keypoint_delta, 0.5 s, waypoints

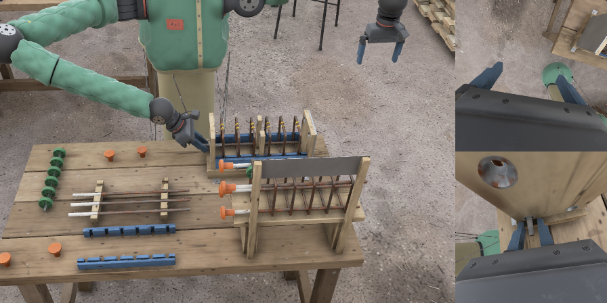R -63 1099 1225, 66 75 6, 7 1 -100, 26. L 505 825 1356, 0 100 0, -99 0 -13, 110. Base. Camera 1154, 1 68 74, 100 -2 0

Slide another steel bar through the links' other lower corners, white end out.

R471483493502497504502496495 L499500500 B500500500
